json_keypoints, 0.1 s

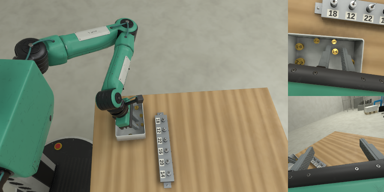R 585 -307 259, 62 78 -7, 78 -62 -4, 110. L 451 126 37, 41 2 -91, 6 -100 1, 25. Camera 543 -327 981, -6 53 -85, 100 7 -3
{"right": {"points": [511.4, -401.5, 268.0, 534.6, -267.1, 261.8, 636.4, -347.8, 257.2]}, "left": {"points": [400.9, 123.8, 146.1, 451.9, 103.6, 37.0, 449.2, 148.7, 36.7]}}

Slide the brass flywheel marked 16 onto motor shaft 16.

{"right": {"points": [511.4, -401.7, 267.9, 534.6, -267.4, 261.7, 636.4, -348.1, 257.1]}, "left": {"points": [400.2, 124.2, 144.7, 451.7, 104.4, 35.8, 449.1, 149.4, 35.7]}}
